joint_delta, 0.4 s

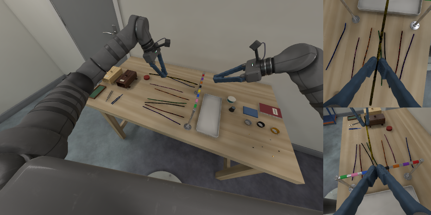R joints 57 56 -41 105 -100 80 -59, 571 -182 287, 29 74 -61, 95 -30 8, 0. L joints 73 28 -54 81 -134 114 -93, 626 89 242, 8 -43 -90, -96 20 -18, 3. Camera 94 13 619, 60 10 -79, 17 -99 0

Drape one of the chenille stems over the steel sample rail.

L518452469507469500553502
